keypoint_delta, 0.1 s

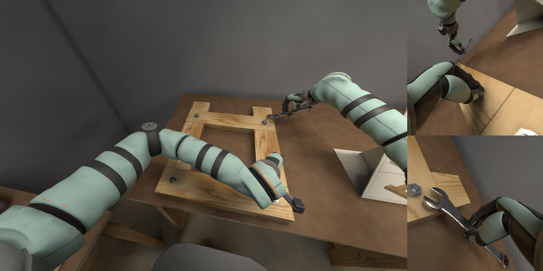R 360 390 485, 8 100 5, -21 -4 98, 13, tips 13 26 104, 18 51 105, 3 52 105. L 210 411 215, 28 95 16, -48 28 -83, 0, tips 13 -39 103, 18 -44 106, 3 -43 103. Base. Camera 459, -3 74 68, 100 4 0

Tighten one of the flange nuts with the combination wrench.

R500501500498500514504501488t501512497i499493498m500495498 L501510501496502494501500502t502494497i499509496m500503500
